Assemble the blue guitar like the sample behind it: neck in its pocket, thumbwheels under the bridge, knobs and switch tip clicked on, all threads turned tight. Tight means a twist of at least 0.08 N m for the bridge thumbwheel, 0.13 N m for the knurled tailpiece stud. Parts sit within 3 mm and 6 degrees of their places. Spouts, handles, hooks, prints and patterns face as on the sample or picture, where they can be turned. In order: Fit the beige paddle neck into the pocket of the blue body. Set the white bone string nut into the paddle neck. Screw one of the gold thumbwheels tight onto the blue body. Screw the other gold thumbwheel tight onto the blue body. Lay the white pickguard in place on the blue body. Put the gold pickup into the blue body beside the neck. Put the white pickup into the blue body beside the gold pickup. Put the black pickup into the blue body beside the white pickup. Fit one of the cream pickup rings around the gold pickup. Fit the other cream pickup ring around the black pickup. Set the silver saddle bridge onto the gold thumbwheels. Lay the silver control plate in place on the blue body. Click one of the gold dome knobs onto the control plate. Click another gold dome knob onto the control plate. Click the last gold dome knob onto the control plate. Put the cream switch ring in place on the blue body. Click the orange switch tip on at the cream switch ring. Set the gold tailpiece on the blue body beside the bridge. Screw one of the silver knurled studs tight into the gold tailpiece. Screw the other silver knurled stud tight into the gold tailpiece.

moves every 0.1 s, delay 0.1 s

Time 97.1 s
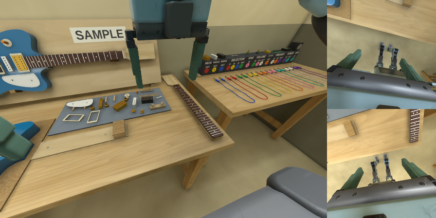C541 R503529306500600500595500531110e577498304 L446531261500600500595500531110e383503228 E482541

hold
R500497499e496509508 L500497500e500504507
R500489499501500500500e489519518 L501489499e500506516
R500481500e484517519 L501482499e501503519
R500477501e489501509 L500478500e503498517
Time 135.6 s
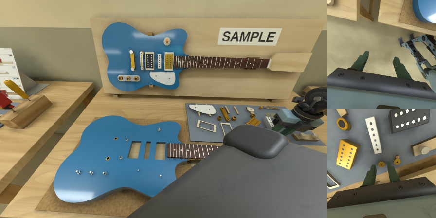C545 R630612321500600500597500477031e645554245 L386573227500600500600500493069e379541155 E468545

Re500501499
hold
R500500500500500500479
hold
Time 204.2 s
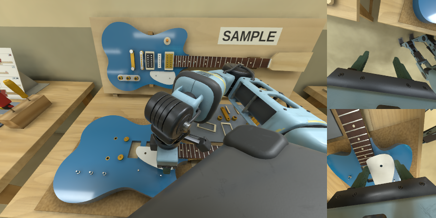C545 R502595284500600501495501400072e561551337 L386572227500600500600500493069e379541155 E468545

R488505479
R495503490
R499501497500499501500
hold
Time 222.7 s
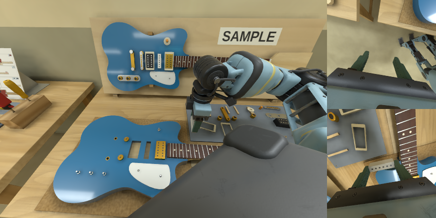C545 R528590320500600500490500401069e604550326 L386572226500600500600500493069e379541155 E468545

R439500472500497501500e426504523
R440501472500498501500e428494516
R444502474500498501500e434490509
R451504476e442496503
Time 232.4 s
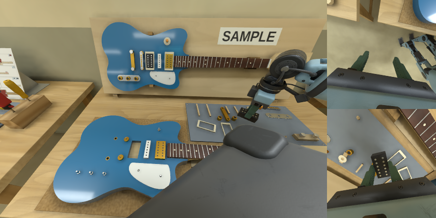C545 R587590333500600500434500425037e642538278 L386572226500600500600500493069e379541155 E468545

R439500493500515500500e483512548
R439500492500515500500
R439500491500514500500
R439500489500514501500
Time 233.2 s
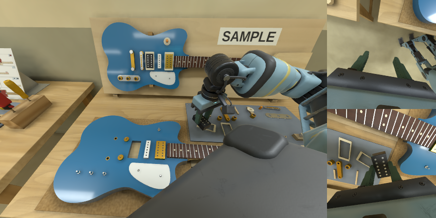C545 R537590324501600500410500457037e616548317 L386572227500600500600500493069e379541155 E468545

R441500481500515501500e437505534
R441499479500515500500e433505529
R441499478500514500500e430504522
R442500478500514500500e433496516
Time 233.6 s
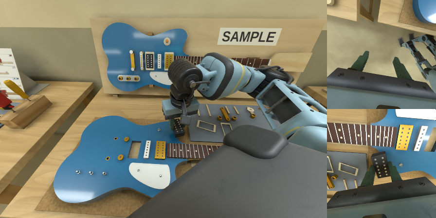C545 R511590315501600500402500478037e588552333 L386572227500600500600500493069e379541155 E468545

R442499478500514501500e435488509
R443500478500514501500e436491503
R446502480500512501500e441498498
R451505482500509501500e448501494
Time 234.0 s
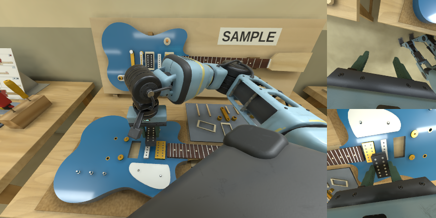C545 R486590305501600500400501498037e559549337 L386572227500600500600500493069e379541155 E468545

R464505487500505501500
R478505492
R490503496
R498501499500500500500
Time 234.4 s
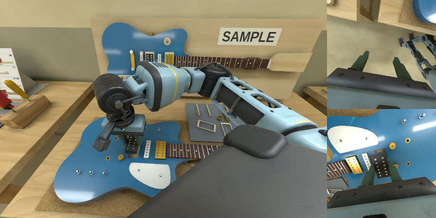C545 R472593299500600500400500505037e541550335 L386572227500600500600500493069e379541155 E468545

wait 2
R500499500
hold
R500502500
R500508500
R501514500
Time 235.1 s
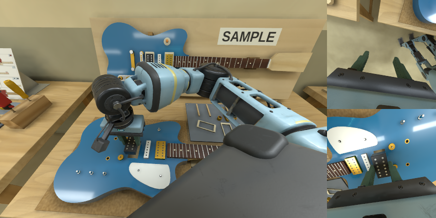C545 R472593299500600500400500505037e541550335 L386572227500600500600500493069e379541155 E468545

R500517500
R500515500
R500512500
R500510500
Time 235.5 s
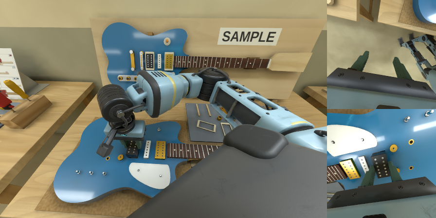C545 R472600299500600500400500505037e541554334 L386572227500600500600500493069e379541155 E468545

R500510500
R500508500
hold
hold
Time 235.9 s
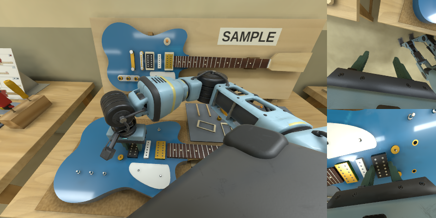C545 R472604299500600500400500505037e542556334 L386572227500600500600500493069e379541155 E468545

hold
R500500500500500500510
R500500500500500500507
hold
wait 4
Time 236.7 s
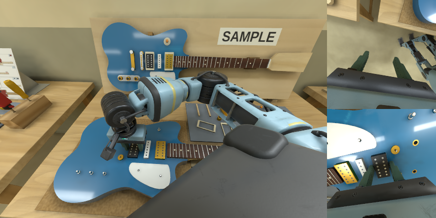C545 R472604299500600500400500505044e542556334 L386572227500600500600500493069e379541155 E468545

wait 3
R500492500
R501483500
R503474501
R509471504500501500540
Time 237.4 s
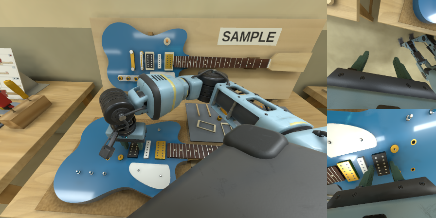C545 R472601299500600500400500505044e541554334 L386572227500600500600500493069e379541155 E468545

R521478509500503500540
R534490514500505500540
R546498519500506500531
R554502522500507500500
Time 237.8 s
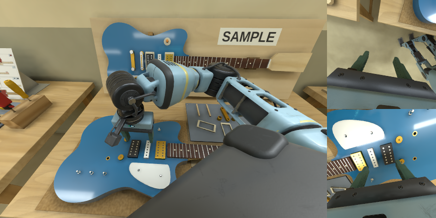C545 R481592303500600500400500509083e551550337 L386572227500600500600500493069e379541155 E468545

R557503523500508499500e567498498
R557503523500508499500
R556503523500507499500
R556504523499507499500
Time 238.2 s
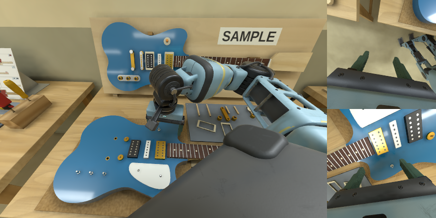C545 R505592314500600500402500520099e579550336 L386572227500600500600500493069e379541155 E468545

R556504523499507500500
R556503523500507500500
R555504523501507499500
R552507522501506499500
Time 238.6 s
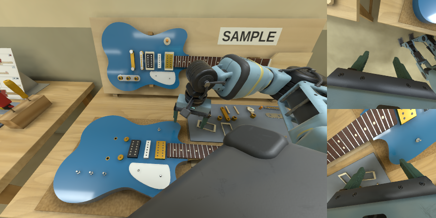C545 R529594324499600499405499530099e607549324 L386572227500600500600500493069e379541155 E468545

R546510519500504500500
R538512515500503500500
R527511511
R518509508500500499500
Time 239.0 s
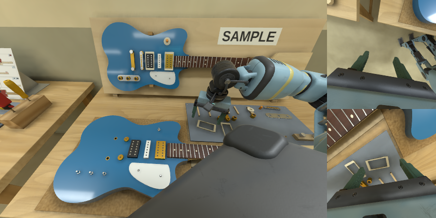C545 R551599333499600500407499537099e626546308 L386572227500600500600500493069e379541155 E468545

R509505504
hold
hold
R499506500
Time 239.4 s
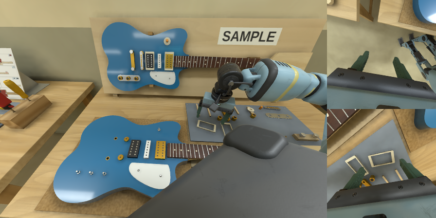C545 R555601335500600500407500537099e627546306 L386572227500600500600500493069e379541155 E468545

R499513501
R499522501
R499527500
R499523499
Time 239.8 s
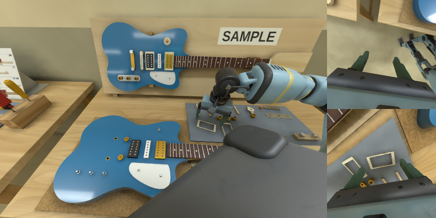C545 R554606335500600500407500537099e627547307 L386572227500600500600500493069e379541155 E468545

R500515500
R500507500
R500502500
hold
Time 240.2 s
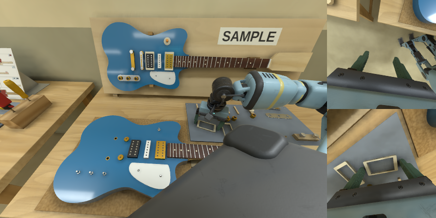C545 R554613335500600500407500537099e626548308 L386572227500600500600500493069e379541155 E468545

R500500500500501500479
hold
hold
hold
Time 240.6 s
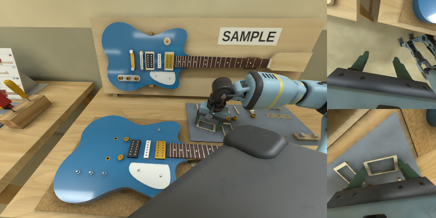C545 R554614335500600500407500538088e626548308 L386572227500600500600500493069e379541155 E468545

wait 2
R500492500
R500483500
R500470500500499500500
R498460499500498500500
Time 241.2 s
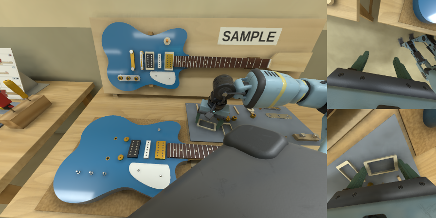C545 R554610335500600500407500538088e626547307 L386572227500600500600500493069e379541155 E468545

R493463496500493500500
R486473493500486500500
R477485488500476500500e485499518
R470494484499469500500
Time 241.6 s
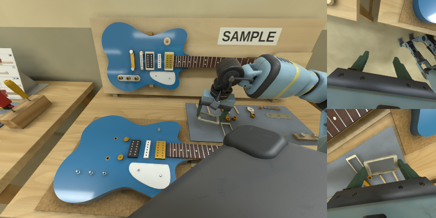C545 R551595333500600500404500527088e625546309 L386572227500600500600500493069e379541155 E468545

R467499482499466500500
R466501481499465500500
R466500480500464501500
R466500480500464501500
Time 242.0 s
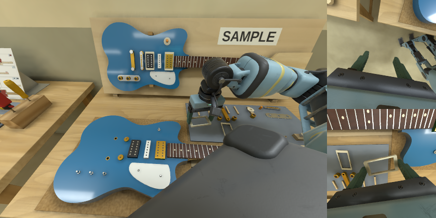C545 R537594325500600500403500477088e614548319 L386572227500600500600500493069e379541155 E468545

R466500480500464500500
R466500480500464500500e462502522
R467500479500464501500
R468500478499464501500
